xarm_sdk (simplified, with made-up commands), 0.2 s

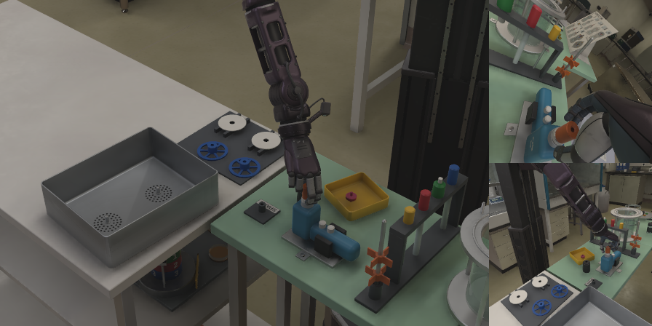R 457 -229 121, 0 0 -100, 83 56 0, 35, tips 12 15 104, 20 64 105, 5 63 105, -8 34 52, -18 34 47. Base. Camera 1679 63 1164, -75 -26 -61, -32 95 -1
arm.set_servo_cartesian([456.7, -229.3, 120.7, -180.0, -0.2, 124.3])
arm.set_gripper_position(374)
arm.move_thumb(11.6, 15.3, 104.3)
arm.move_index(20.0, 63.5, 105.2)
arm.move_middle(5.1, 63.1, 105.1)
arm.move_ring(-8.4, 34.2, 51.8)
arm.move_little(-18.2, 33.5, 46.8)
base.move(0.0, 0.0, 0.0)

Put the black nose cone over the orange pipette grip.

arm.set_servo_cartesian([456.8, -229.5, 127.1, -180.0, -0.1, 124.3])
arm.set_gripper_position(364)
arm.move_thumb(12.4, 16.1, 104.3)
arm.move_index(20.0, 62.5, 105.3)
arm.move_middle(5.1, 63.5, 104.7)
arm.move_ring(-8.4, 35.3, 53.5)
arm.move_little(-18.0, 33.5, 47.8)
base.move(-0.1, 0.0, 0.0)
